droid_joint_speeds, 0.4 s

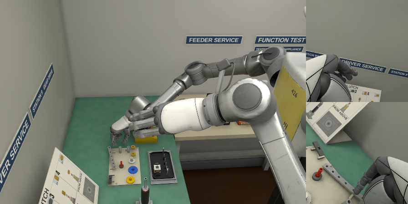R joints 51 42 -70 79 45 -36 34, 756 -185 867, 4 2 -100, 89 46 5, 11, tips 15 31 134, 16 70 136, 7 47 80, -11 44 71. L joints 45 75 -6 135 68 -79 105, 587 265 1394, 34 -66 -67, -90 -44 -3, 104, tips 9 10 133, 25 -112 135, 7 -113 135, -11 -113 131. Torso joints 833. Camera 600 762 1776, 0 -83 -56, -100 -2 4

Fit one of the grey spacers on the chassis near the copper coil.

[0.00, -0.01, 0.00, -0.01, 0.00, 0.01, 0.00, 0.89, 0.000, 0.000, 0.000, 0.000, 0.000, 0.000, 0.000, 0.000, 0.000, 0.000, 0.000, 0.000, 0.00, 0.00, 0.00, 0.00, 0.00, 0.00, 0.00, 0.00, 0.000, 0.000, 0.000, 0.000, 0.000, 0.000, 0.000, 0.000, 0.000, 0.000, 0.000, 0.000, 0.000]
